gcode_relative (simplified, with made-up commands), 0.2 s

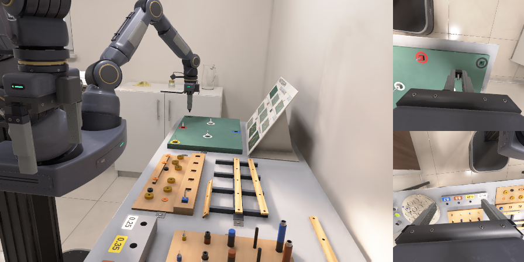R 268 -420 256, 0 0 -100, 0 100 0, 110. L 328 585 99, 0 -1 -100, -2 100 -1, 15. Base. Camera 538 -801 430, -12 94 -31, 99 13 4

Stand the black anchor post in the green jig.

T2 G91 G1 X-8.8 Y45.6 Z-6.9 A0.0 B0.0 C0.0 S0.0
